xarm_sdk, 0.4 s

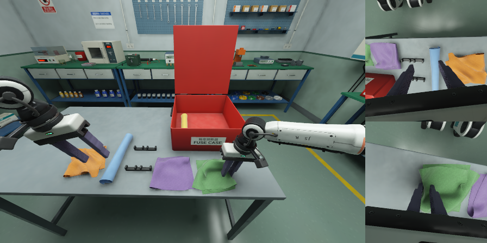R 458 -195 815, 0 12 -99, -1 99 12, 20. L 432 310 966, 13 -20 -97, -8 97 -22, 70. Base. Head 0 36. Camera 157 0 1317, 81 0 -59, 0 -100 0
right.set_servo_cartesian([457.9, -195.2, 814.7, 172.9, 0.2, -179.4])
right.set_gripper_position(132)
left.set_servo_cartesian([432.4, 309.9, 965.9, -167.4, 6.3, -173.8])
left.set_gripper_position(465)
base.move(0.0, 0.0, 0.0)
head.move(0.1, 36.1)

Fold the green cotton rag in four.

right.set_servo_cartesian([457.8, -191.4, 814.1, 170.1, 0.2, -179.5])
right.set_gripper_position(54)
left.set_servo_cartesian([432.2, 309.7, 966.1, -167.4, 6.3, -173.8])
base.move(0.1, 0.0, 0.0)
head.move(0.1, 36.2)
